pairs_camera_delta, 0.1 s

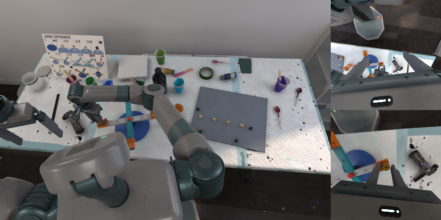R -371 60 1122, 7 51 86, -95 -24 22, 38. L -430 92 696, 7 51 86, -98 19 -3, 128. Base. Camera 1098, -7 -51 -86

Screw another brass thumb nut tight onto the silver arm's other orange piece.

R: position x=+0 y=+0 z=+0 rotation rx=-2.9 ry=-19.4 rz=-32.9 | L: position x=+0 y=+0 z=+0 rotation rx=+0.1 ry=-0.1 rz=+0.1 | base forward=+0 left=+0 turn_left=+0.0
